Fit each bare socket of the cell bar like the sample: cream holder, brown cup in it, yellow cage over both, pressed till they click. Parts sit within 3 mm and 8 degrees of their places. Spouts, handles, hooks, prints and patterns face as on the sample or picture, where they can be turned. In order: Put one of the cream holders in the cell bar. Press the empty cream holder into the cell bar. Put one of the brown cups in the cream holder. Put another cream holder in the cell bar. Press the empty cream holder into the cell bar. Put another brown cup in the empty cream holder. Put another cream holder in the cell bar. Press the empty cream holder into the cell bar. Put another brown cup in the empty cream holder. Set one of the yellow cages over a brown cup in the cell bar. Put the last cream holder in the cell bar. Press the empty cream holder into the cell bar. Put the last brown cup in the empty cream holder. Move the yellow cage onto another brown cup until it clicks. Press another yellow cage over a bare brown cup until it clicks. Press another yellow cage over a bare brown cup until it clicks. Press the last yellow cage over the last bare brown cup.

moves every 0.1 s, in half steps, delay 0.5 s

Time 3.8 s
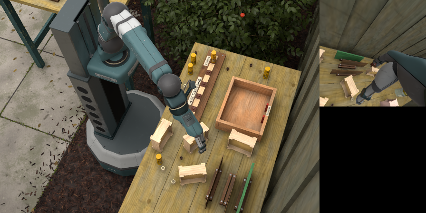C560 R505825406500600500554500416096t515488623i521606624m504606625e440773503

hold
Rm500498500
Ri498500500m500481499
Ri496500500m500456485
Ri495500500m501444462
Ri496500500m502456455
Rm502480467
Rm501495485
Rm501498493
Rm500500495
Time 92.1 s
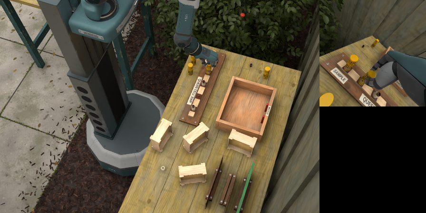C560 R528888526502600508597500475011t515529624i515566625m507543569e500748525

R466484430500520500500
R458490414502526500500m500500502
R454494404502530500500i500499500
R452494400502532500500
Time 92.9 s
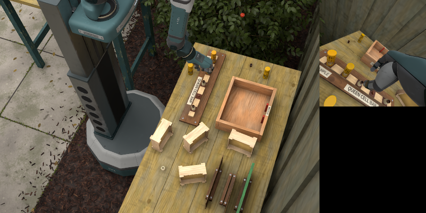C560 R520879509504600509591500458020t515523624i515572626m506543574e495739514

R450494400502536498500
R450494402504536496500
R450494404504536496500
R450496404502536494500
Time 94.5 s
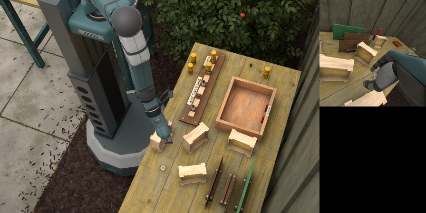C560 R481876427524597504515501401020t515522624i515571626m506543574e456738466

R488572478498504500500
R490552486
R492534492
R496516496
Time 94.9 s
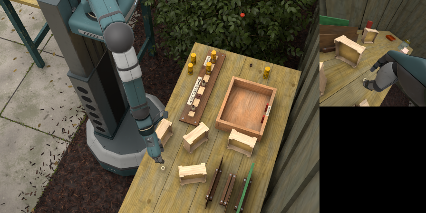C560 R473887412526597501503501400020t515522624i515571626m506543574e449749459

R498506500
hold
hold
R504506500
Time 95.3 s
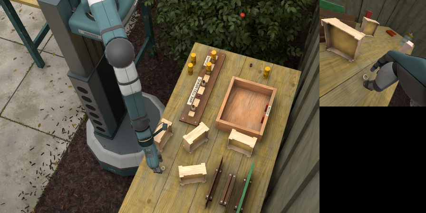C560 R470901407526597500500500400020t515522624i515571626m506543574e447765455

R508512500t500505500i500495500
R508514500
R508514502500498500500i500495500
R506512502t500501500i500499500
R506508500t500503499i500495499m500500499
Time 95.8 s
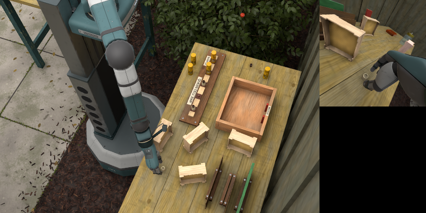C560 R470903407525597500500500400020t515522624i515571626m506543574e447767455

Rt500502500i500498500m500501500
R502504500t500503499i500496499m500500499
Rt500502500i500497500m500500501
Rt500503500i500496500
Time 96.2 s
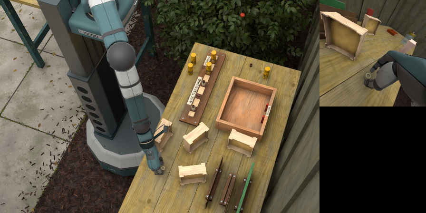C560 R472905407526597500501500400013t515527624i516567626m506543574e448770455

hold
Rt499503500i500496500
Rt500501500i500498499m500500499
Rt500502500i500497499m500500497
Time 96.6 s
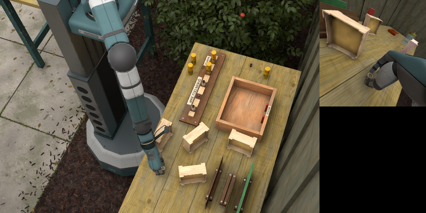C560 R473907407526597500501500400010t515529624i516564625m506544574e448771455

Rt501504499i501495499
Rm500500497
Rm500500497
Rt500504499i500496499m500500497
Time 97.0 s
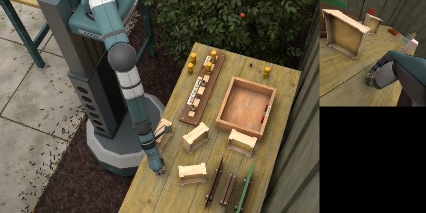C560 R473907407526597500501500400006t515531624i516561626m506543575e448771455

hold
R500498500
R500492502
R502484502
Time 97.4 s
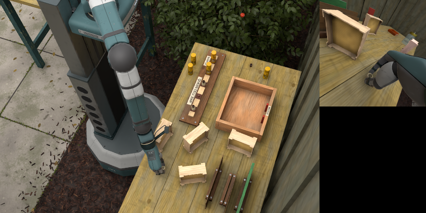C560 R473907407526597500501500400006t516531624i516560626m506543572e448771455

R504466506
R506446510500498500500
R510428520500496500500
R516416532500494500500
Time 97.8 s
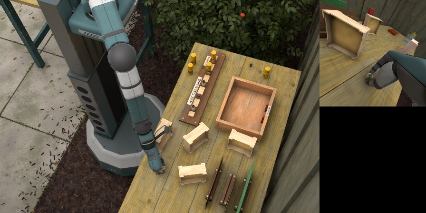C560 R473907407526597500501500400006t516531624i516560626m506543569e448771455

R526418550500492500500
R534432566500488500500
R542452580500484500500
R546468588502482500500
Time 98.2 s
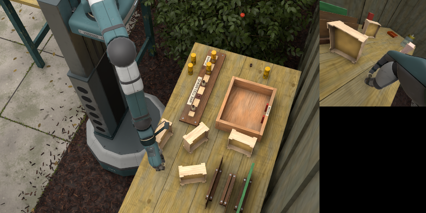C560 R473898409526597501502500400006t516531624i516560626m506543569e448764456

R548480594502480500500
R550486594500478500500
R550496594500478502500
R550504594502476502500
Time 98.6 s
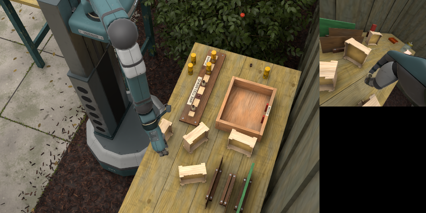C560 R479882420526597502509499400006t516531624i516560626m506543569e452747461

R550514596500476500500
R550522596500476500500
R548524594500474500500
R548524594502474500500
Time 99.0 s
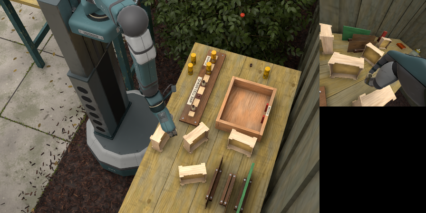C560 R488878440525597505524499403006t516531624i516560626m506543569e460740468

R548524594502476498500
R548526594502476498500
R548530592502474498500
R544532586500476498500
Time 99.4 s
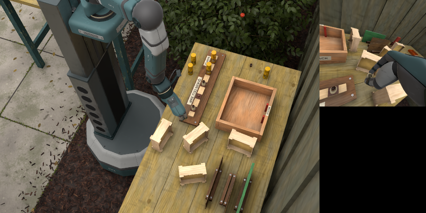C560 R498881459522597510541500409006t516531624i516560626m506543569e472742475

R534536568500480498500
R524538548502486500500
R516534530502492500500
R508524516500496500500
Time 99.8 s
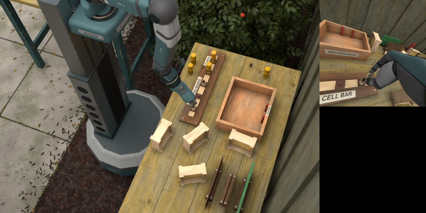C560 R507887479521597514557500418006t516531624i516560626m506543569e484748485

R504512508
hold
R500500500500500500500
R500500500
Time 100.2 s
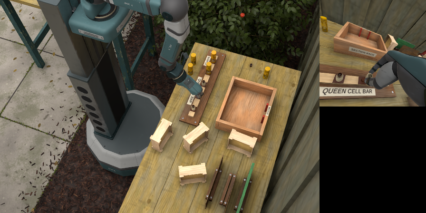C560 R513894491519597517567500426006t516531624i516560626m506543569e492756494

hold
R500504500
R502508498
R502510498
Rt500503499i501497499m500500499
Rt500501500i500499500m500500499
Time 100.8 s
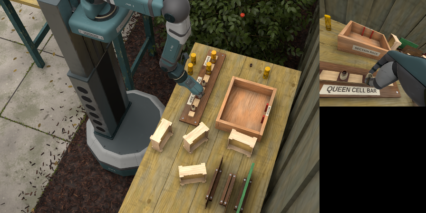C560 R514897493519597518568500427006t516531624i516560626m506543569e494760496

R500500500t500499500i500501500m500500501
Rt500497500i499503500m500500501
Rt500495500i499505500
hold
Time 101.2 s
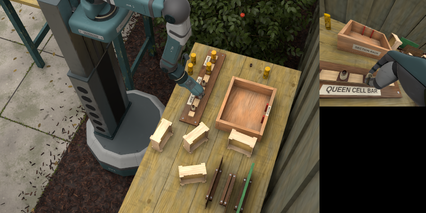C560 R515898493519597518568500427006t516531624i516560626m506543569e494761496

Rt500499500i500505500m500500501
Rm500500502
hold
Rm500500502
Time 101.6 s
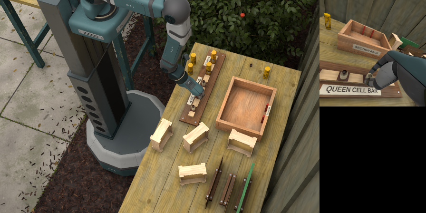C560 R515898493519597518568500427009t515529624i515561626m506544569e494761496

Rm500500502
R500492500m500500502
R498482500m500500502
R498478502
